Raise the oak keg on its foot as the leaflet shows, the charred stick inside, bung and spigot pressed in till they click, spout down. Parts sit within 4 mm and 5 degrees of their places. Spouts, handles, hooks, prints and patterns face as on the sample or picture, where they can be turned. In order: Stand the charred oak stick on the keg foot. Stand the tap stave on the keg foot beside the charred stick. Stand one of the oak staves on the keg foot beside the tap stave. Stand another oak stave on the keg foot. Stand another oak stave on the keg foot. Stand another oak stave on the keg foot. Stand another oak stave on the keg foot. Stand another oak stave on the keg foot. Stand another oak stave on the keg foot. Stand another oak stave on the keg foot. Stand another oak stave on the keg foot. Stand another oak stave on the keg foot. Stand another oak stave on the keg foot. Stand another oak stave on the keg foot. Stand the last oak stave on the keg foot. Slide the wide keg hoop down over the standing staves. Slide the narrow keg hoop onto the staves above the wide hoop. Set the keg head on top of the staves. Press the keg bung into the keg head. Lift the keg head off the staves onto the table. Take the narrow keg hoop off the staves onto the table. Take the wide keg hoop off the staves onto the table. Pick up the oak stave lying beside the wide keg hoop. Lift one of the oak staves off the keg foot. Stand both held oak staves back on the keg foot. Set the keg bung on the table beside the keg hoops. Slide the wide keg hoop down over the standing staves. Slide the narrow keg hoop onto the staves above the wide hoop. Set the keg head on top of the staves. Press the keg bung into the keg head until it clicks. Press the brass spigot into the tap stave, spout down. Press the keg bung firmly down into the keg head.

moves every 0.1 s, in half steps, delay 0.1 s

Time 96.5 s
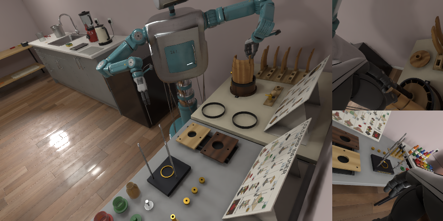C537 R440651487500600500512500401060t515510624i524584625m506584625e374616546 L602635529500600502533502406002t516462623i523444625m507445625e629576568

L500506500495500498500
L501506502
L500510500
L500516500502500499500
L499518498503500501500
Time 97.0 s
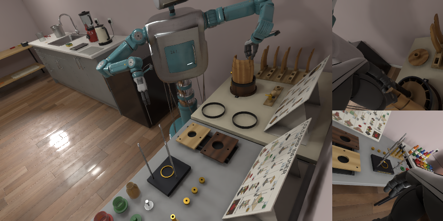C537 R440651487500600500512500401060t515510624i524584625m506584625e374616546 L602638529501600500533500406003t516462623i523444625m507445625e629576568

L501516497504500503500
L501512497
L500508500
hold
hold
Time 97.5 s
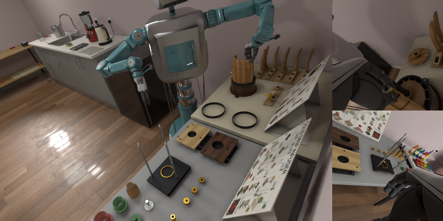C537 R440651487500600500512500401060t515510624i524584625m506584625e374616546 L602641529500600502533502406002t516462623i523444625m507445625e629577567

L502502499502500499500
hold
L500502500500500500500
Lt504461478i496522489m498522487
Lt501485495i499508497m499508496
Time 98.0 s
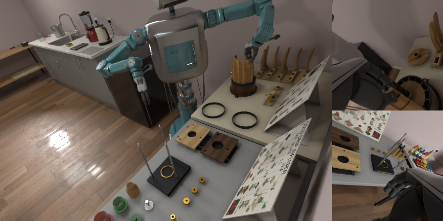C537 R440651487500600500512500401060t515510624i524584625m506584625e374616546 L602641529501600502533502406003t515462623i523444625m507445625e628577567

Lt500501500i500499500m500499500
Lt500501500
Lt500501499i499498500m500498500
Lt500501500i500498500m500498500
Lt500505500i500494500m500494500
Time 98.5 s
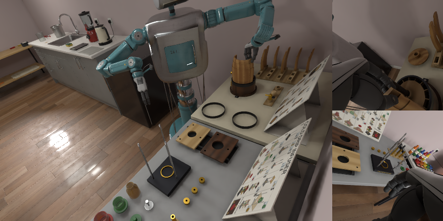C537 R440651487500600500512500401060t515510624i524584625m506584625e374616546 L602641529501600502533502406008t516465624i523441625m506442626e629577567

Lt500506500i500494500m500494500
Lt500505500i500496500m500496500
Lt500502500i501500500
L500498500
hold
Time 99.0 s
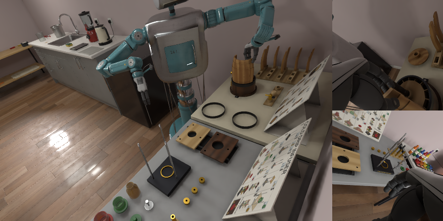C537 R440651487500600500512500401060t515510624i524584625m506584625e374616546 L602641529501600502533502406019t515470624i524436625m506437626e629577567

L500496500
L500488500
L503476501
L510460502500492500500e501488511
L520450504500478500500e505490524
